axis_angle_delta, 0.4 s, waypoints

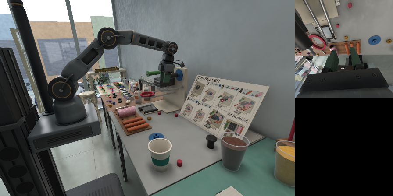R 609 -29 278, -10 19 -98, -6 -98 -18, 35. Base. Camera 151 -766 452, 39 87 -32, 90 -43 -7

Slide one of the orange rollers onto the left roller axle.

position: -6.3 -2.6 -9.8; rotation: -0.13 0.98 0.13 25.7
base: 0.0 0.0 0.0
